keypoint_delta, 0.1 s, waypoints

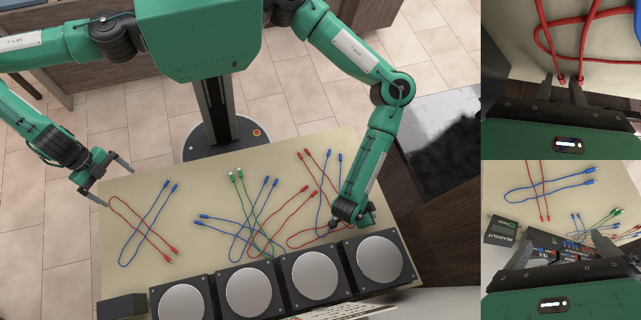R -398 840 292, 43 87 -25, 51 0 86, 110. L 410 1083 270, 61 77 17, -26 0 96, 31. Base. Camera 1098, -4 91 40, 100 4 0

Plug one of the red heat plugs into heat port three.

R501500499499500501500499501 L501502500505503470489503530 B501500500
